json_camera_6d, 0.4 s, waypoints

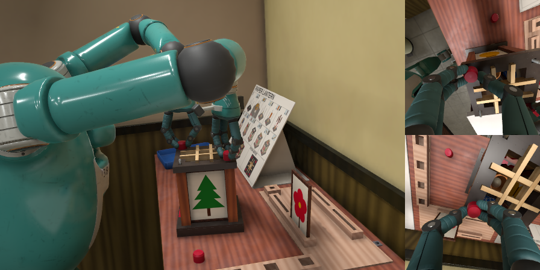R 63 42 923, 8 96 28, -43 -22 88, 13, tips 0 -15 145, 12 15 146, -12 15 146. L -54 19 1042, 8 96 27, 97 -1 -26, 13, tips 0 15 145, 12 -15 146, -12 -15 146. Base. Camera 506, -9 -96 -27
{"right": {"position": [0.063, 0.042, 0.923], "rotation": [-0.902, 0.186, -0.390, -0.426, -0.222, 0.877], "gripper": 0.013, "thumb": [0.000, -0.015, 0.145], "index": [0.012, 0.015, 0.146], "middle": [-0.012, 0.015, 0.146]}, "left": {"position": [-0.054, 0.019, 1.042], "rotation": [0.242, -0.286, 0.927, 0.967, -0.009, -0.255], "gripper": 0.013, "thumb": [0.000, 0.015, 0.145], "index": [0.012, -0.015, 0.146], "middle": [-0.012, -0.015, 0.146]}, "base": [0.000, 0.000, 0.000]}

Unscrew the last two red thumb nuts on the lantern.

{"right": {"position": [0.065, 0.039, 0.924], "rotation": [-0.146, 0.285, -0.948, -0.986, 0.031, 0.161], "gripper": 0.000, "thumb": [0.000, 0.009, 0.131], "index": [0.012, -0.007, 0.137], "middle": [-0.012, -0.004, 0.137]}, "left": {"position": [-0.055, 0.015, 1.043], "rotation": [-0.672, -0.150, 0.725, 0.736, -0.246, 0.631], "gripper": 0.000, "thumb": [0.000, -0.010, 0.131], "index": [0.012, 0.004, 0.137], "middle": [-0.012, 0.005, 0.137]}, "base": [0.000, 0.000, 0.000]}
